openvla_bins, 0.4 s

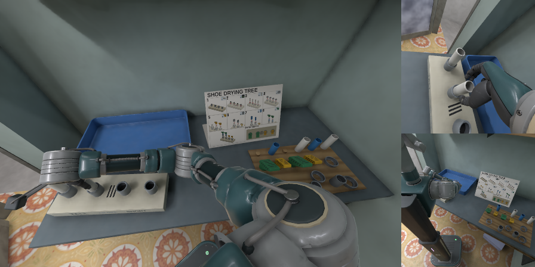R -422 172 517, -2 66 75, -82 -44 37, 47, tips 15 15 124, 24 77 125, 6 78 125, -10 41 65, -21 39 58. Base. Head -37 48. Camera 1476, 0 -67 -75

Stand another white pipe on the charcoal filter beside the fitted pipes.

129 112 111 128 128 128 124 128 128 128 128 128 128 128 128 128 128 127 129 128 128 128 128 128 128 128 128
